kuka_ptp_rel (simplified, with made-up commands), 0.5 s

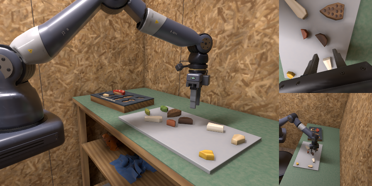R joints 36 60 49 0 71 46, 553 -357 99, 0 0 -100, 99 13 0, 43. Torso joints 499. Camera -89 -609 286, 75 62 -22, 64 -77 0

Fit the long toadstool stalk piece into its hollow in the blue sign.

PTP_REL {A1 5.69, A2 12.49, A3 -19.92, A4 -0.08, A5 7.84, A6 -7.34}
